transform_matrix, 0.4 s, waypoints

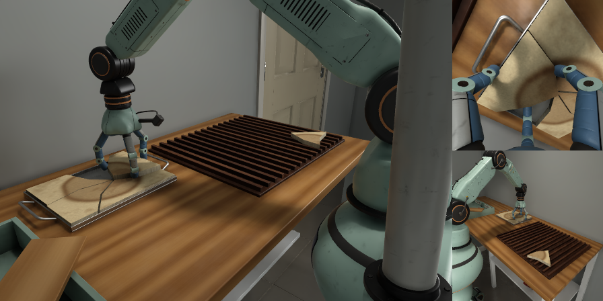R 553 139 933, 0 -1 -100, -17 99 0, 97, tips 0 -59 147, 49 26 147, -48 27 147. Base. Camera -92 547 1261, 58 -73 -38, -79 -62 -1
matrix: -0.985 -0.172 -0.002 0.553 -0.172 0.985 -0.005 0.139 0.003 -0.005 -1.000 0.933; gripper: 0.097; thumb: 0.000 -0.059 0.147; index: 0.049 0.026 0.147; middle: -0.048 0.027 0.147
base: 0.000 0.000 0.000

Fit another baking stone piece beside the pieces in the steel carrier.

matrix: -0.984 -0.174 -0.049 0.553 -0.174 0.985 0.003 0.139 0.048 0.011 -0.999 0.929; gripper: 0.083; thumb: 0.000 -0.034 0.145; index: 0.015 0.009 0.140; middle: -0.015 0.008 0.139
